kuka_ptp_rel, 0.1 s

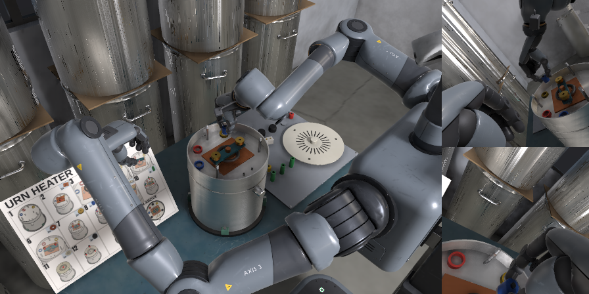R joints 97 30 -78 111 66 -100 115, 505 94 311, -1 -1 -100, 96 -29 -1, 4, tips 17 33 123, 25 62 124, 6 45 64, -14 43 56. L joints 26 63 17 92 115 -99 -47, 523 367 373, 10 -33 -94, -26 90 -34, 20, tips 17 -29 123, 25 -65 125, 6 -65 124, -14 -66 121. Torso joints 620. Base. Camera -51 624 991, 52 -48 -70, -67 -74 0

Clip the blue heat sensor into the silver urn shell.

R: PTP_REL {A1 1.64, A2 -4.76, A3 -0.29, A4 -5.38, A5 0.90, A6 -0.06, A7 0.57}
R: GRIP(0.0)
L: PTP_REL {A1 0.18, A2 0.04, A3 -0.08, A4 -0.09, A5 0.01, A6 -0.04, A7 0.08}
L: GRIP(20.1)
SET_torso({t1 -1.0})
